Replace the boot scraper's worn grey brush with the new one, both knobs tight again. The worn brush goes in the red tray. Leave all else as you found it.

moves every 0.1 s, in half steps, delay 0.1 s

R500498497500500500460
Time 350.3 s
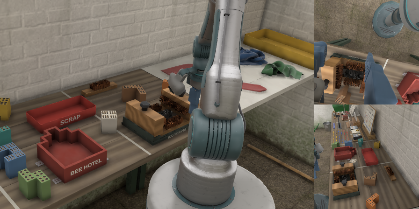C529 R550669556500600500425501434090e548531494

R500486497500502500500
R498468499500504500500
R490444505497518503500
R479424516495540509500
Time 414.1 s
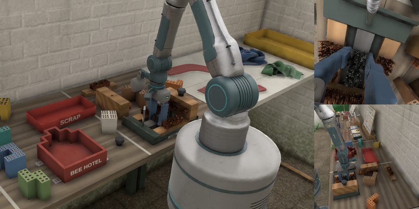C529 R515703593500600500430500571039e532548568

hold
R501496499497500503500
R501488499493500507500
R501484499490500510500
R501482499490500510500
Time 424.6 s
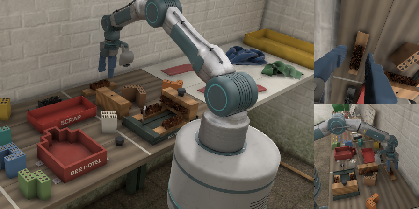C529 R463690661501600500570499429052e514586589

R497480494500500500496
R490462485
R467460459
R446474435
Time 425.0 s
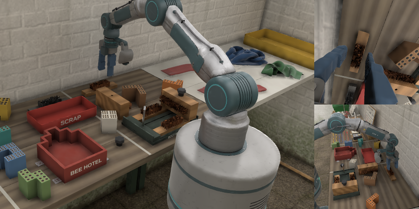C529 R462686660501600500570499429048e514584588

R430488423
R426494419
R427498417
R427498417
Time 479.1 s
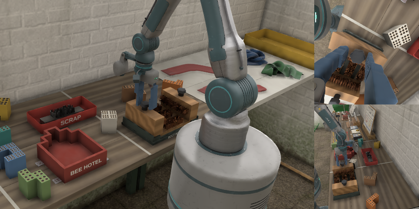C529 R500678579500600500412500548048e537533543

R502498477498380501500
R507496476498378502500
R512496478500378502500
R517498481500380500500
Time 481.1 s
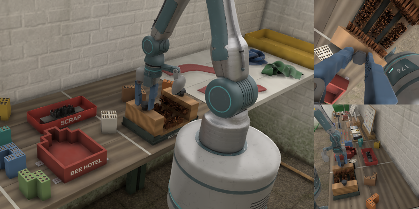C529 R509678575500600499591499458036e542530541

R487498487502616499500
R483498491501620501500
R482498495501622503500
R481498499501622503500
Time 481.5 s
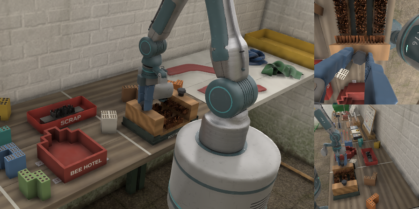C529 R506678572501600500535499406036e540530540

R481498504502622502500
R483498508502622502500
R485498513503620501500
R487498517503620501500
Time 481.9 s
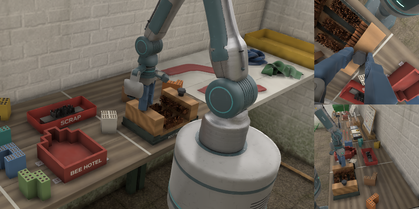C529 R503678572500600499448499414036e539531540

R491498520504622499500
R496498521504622498500
R501498522503620497500
R505498523502620498500
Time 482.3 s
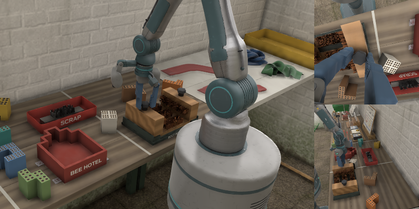C529 R500678575499600499401499487036e537532542

R510498521502622498500
R512498519501622496500
R516498516500620496500
R520498512500620497500
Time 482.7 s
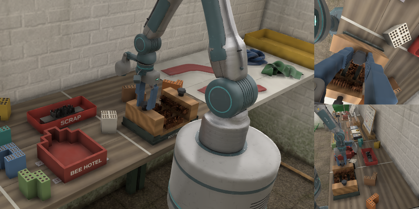C529 R501678579499600500428499569036e538532544

R522498507499620497500
R523498502499622497500
R523498497498622498500
R520498494498612498500
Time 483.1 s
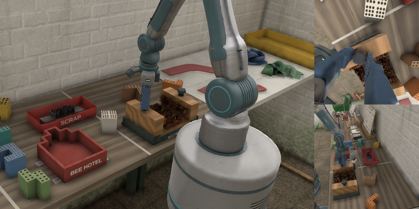C529 R505678581499600501509499600036e540532544

R513498496497572499500
hold
hold
hold
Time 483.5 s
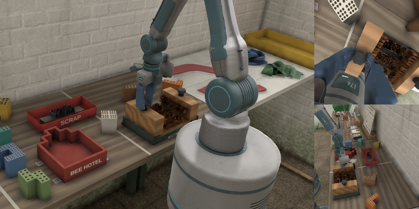C529 R507678580500600500559500581036e541532544

R503498500500500500512
hold
hold
hold
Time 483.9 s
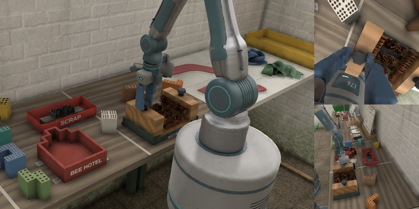C529 R507678580500600500559500580048e541532544

R498498501500472500500
R492498509500426500500
R486498511498392501500
R481498506498380501500
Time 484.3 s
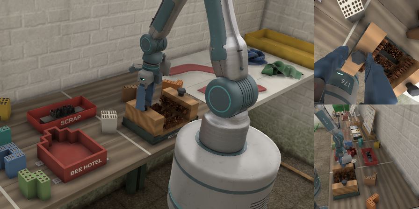C529 R506678581500600500538500593048e540532544

R479498497500378500500
R479498489500378502500
R482500484499380502500
R485500482499380502500
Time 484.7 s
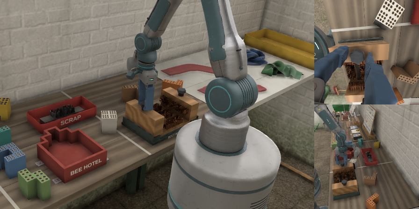C529 R502679581501600500451500587048e538533545

R490500481500380503500
R494498477500378503500
R499498477500378500500
R504498475500380500500
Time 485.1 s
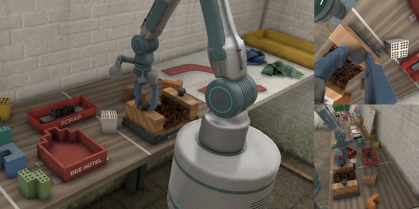C529 R499679577500600500401500516048e536533543

R509500477500380502500
R514500479499380502500
R519498483500380500500
R520498486499380499500
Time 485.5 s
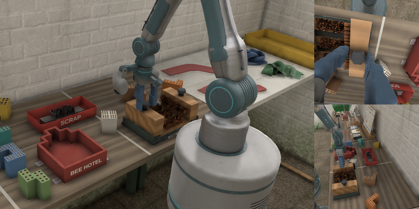C529 R501679572499600501433500425048e538531540

R523500491497378500500
R524500496498378501500
R527498502500380500500
R524498505500380500500
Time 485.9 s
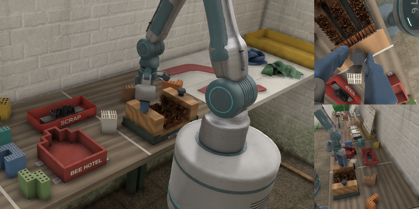C529 R505679571500600500506500400048e539531540

R520498512500378500500
R513500518500378500500
R507500517500406500477
R501498509500454500500
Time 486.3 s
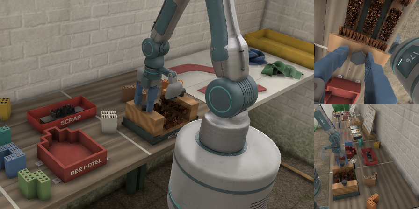C529 R509680574500600499582500442048e541531541

hold
hold
hold
R502496499502500504500
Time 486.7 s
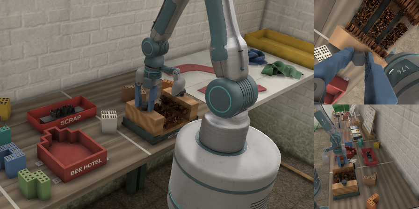C529 R509680575501600499592498460035e540531542

R498496496502526504500
R493496490503574503500
R489496488505610504500
R484496489504620505500
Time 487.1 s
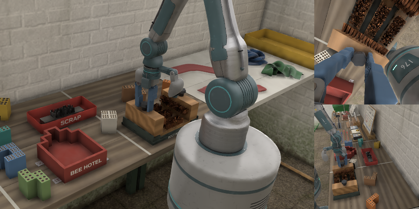C529 R508680574503600499579497439034e540531542

R482494493503620505500
R481494497505620503500
R481494501506622501500
R482494508506622502500
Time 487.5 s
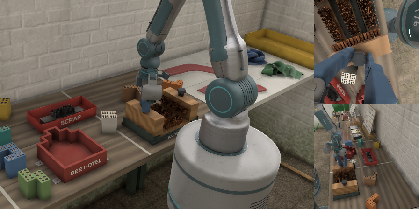C529 R505680572501600498502498400034e538532541

R484494511506620501500
R485494516506620499500
R489494518506622498500
R493494520505622497500
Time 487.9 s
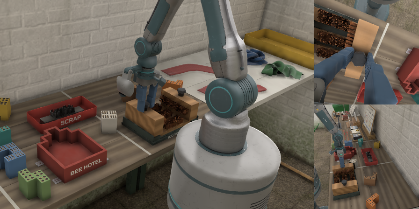C529 R501680573499600498423498436034e537532542

R498494521504620496500
R503494521501620494500
R508494520500620494500
R512494520501620494500
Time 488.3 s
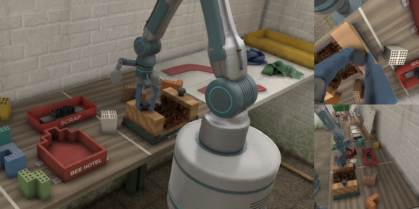C529 R500680577498600500402498521034e537533544

R517494517499620494500
R518494514498620494500
R521494509497620495500
R522492505497620496500
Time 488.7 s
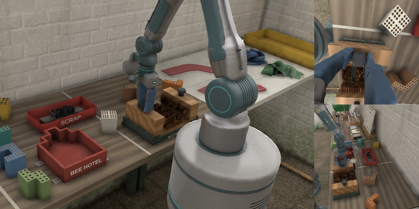C529 R502680580499600501455498589034e537533545

R523492499497620497500
R522492495496622498500
R517492493496598499500
R507492495498552501500
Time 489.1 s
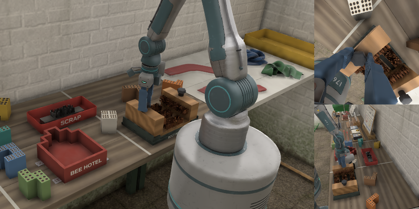C529 R507681581500600501539499592035e539533545

R500492500498518501500
hold
hold
R497492502498506504516
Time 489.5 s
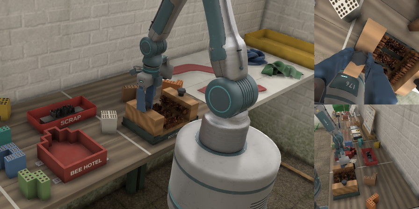C529 R508681580502600500557499582034e539533545

hold
R497492502500504503500
hold
hold
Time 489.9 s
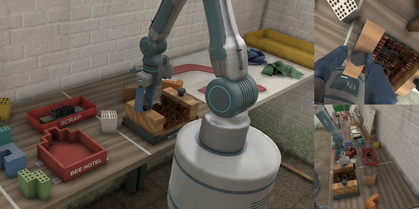C529 R507680580501600501558499581050e539533545

hold
R504486499
R507470502
R509448506500490500500
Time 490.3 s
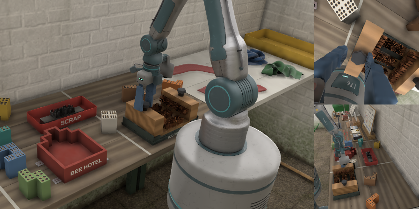C529 R508678581500600500559500581050e540532544

R510432507500474500500
R515438511498446501500
R524468516498416501500
R530492522500394500500
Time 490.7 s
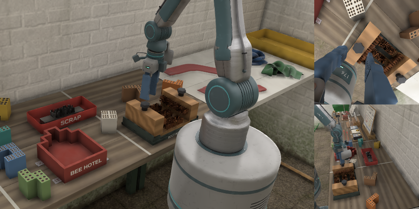C529 R510666583500600500534500594050e549528537

R531500525500388500500
R531500523500386500500
R531498521502386500500
R532498521502386501500
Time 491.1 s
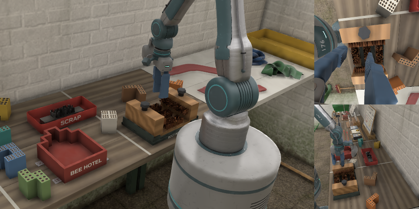C529 R517666589500600500444500583050e551527539

R532498521500386500500
R529498522500386500500
R530498521501388502500
R532498523501388502500
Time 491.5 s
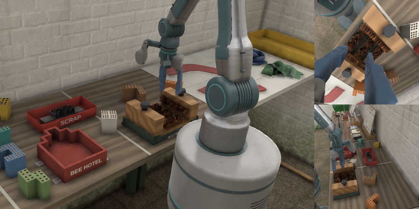C529 R523666593500600500403500524050e553528540

R531496522500386500500
R531498522500386500500
R529498521500386500500
R530498520500388500500
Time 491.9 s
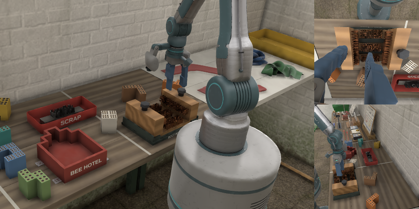C529 R530666598499600500417499444050e555528542

R530498520503388500500
R530498522503386500500
R531498523500386500500
R530498521500386500500
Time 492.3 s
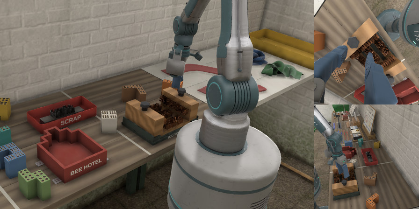C529 R536666603499600500486500401050e557528545

R531498521502388500500
R531496522502388500500
R530496521503386499500
R530498520501388498500
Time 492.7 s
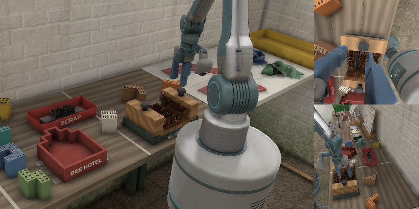C529 R543666609499600500564500423050e560529548

R528498520501390499500
R523504518500408500500
R517514511500438500500
R509518504502466500500
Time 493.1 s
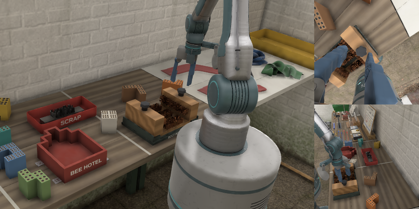C529 R548667613500600499599500485050e561530551

hold
R500500496
hold
R500498496500500500500
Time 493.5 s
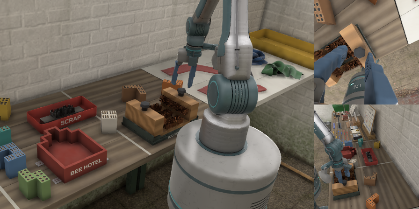C529 R549669613500600500600500495050e561531553

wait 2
R502510496
R502524494
R502536494
R500540496
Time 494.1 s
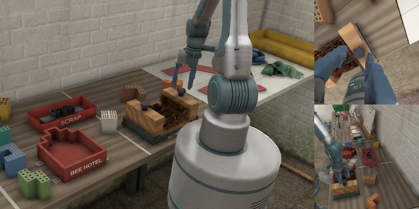C529 R549672613500600499600500495050e561532555

R496528498502502500500
R492512498502502500475
R492502496
hold
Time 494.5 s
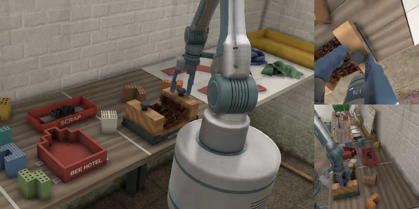C529 R548679613500600500600500494050e559535560

hold
hold
hold
R500498496500508500500
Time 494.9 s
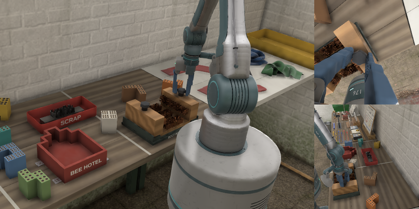C529 R548679613500600500600500494036e559535560

R499498490500550500500
R497498484500594500500
R492498483500616500500
R488498483500620500500
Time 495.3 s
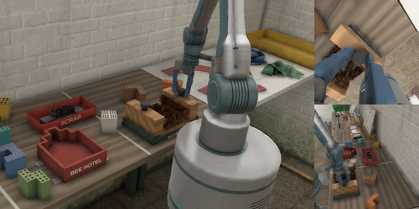C529 R547679611500600500592500460036e559534559

R488498487500622500500
R485498490499622502500
R485498494499620502500
R484498498499620502500
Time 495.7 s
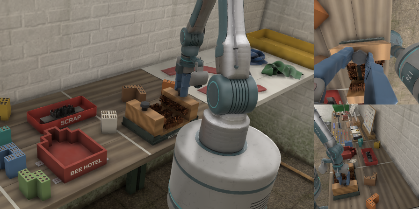C529 R544679609501600500515500401036e557534558

R484498501500622500500
R487498504500622500500
R489498509501622502500
R491498511501622502500
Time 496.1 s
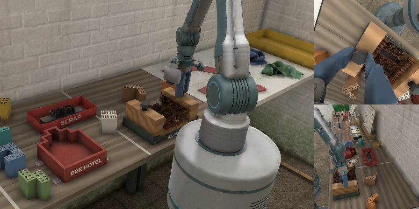C529 R541679610501600500441500419036e556534559

R494498513500622500500
R499498515500622500500
R502498515500622500500
R507498514502622498500
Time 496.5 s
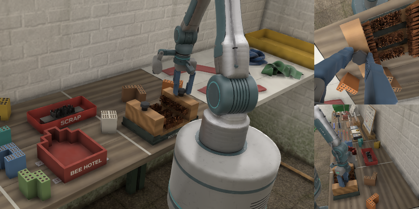C529 R539679613500600499400500496036e555536561

R510498512502622498500
R513498510501620497500
R515498507500620497500
R517498504500622497500
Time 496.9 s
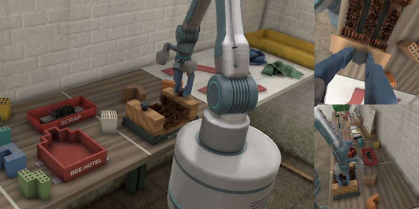C529 R541679617499600500443500582036e556536563

R519498499499622497500
R519498497499622498500
R518498493498620498500
R516498489498620498500
